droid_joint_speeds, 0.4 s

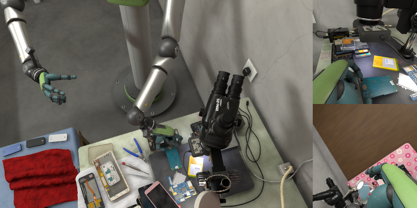R joints 46 52 -65 89 18 35 114, 577 -123 293, -5 100 -4, 91 6 42, 96, tips 15 -12 123, 21 106 124, 4 106 125, -13 107 122, -28 104 102. L joints 45 1 -26 43 -32 -90 150, 693 291 45, 55 28 -79, 46 -89 0, 28, tips 16 -17 107, 16 -77 108, 6 -44 70, -10 -41 62, -22 -39 56. Camera 971 298 1095, -42 -9 -90, -16 99 -2

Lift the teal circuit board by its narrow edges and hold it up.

[0.00, 0.00, 0.00, 0.00, 0.00, 0.00, 0.00, 0.00, 0.000, 0.000, 0.000, 0.000, 0.000, 0.000, 0.000, 0.000, 0.000, 0.000, 0.000, 0.000, 0.000, 0.000, 0.000, -0.10, 0.03, -0.10, 0.12, -0.20, 0.05, 0.28, 0.74, 0.000, 0.000, 0.000, 0.000, 0.000, 0.000, 0.000, 0.000, 0.000, 0.000, 0.000, 0.000, 0.000, 0.000, 0.000]
